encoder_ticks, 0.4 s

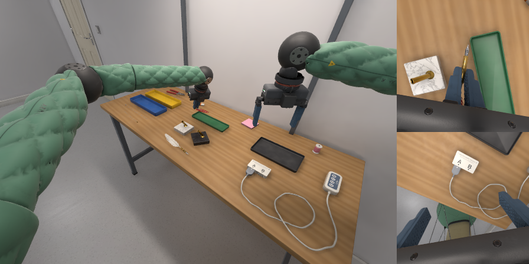R joints 100 56 -84 126 -78 98 -109, 604 -217 282, 0 0 -100, 0 -100 0, 110. L joints 96 19 -104 71 79 -81 78, 994 64 117, 25 22 -94, 42 -90 -10, 7. Torso joints 611. Camera 151 2 583, 79 4 -61, 5 -100 0
3183,2685,1089,3482,1162,3161,810,110,3135,2260,865,2858,2950,1125,2939,7,611

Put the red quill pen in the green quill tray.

3183,2685,1089,3483,1161,3160,810,110,3124,2192,831,2796,2862,1117,3141,0,612
